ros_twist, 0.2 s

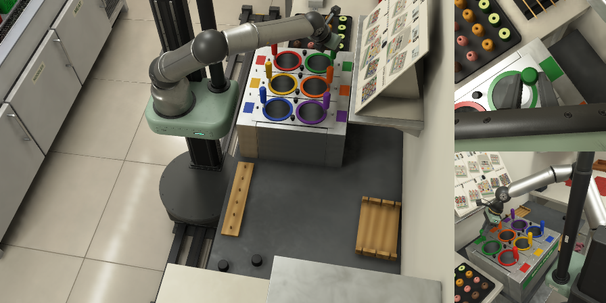R -151 563 282, -47 29 -83, 51 86 2, 22. Base. Camera 1207 606 1501, -56 -21 -80, -21 97 -11

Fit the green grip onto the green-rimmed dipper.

twist: {linear: {x: 0.006, y: -0.006, z: 0.047}, angular: {x: 0.03, y: 0.05, z: 0.00}}
gripper: {position: 0.000}
cmd_vel: {linear: {x: 0.000, y: 0.000}, angular: {z: 0.00}}
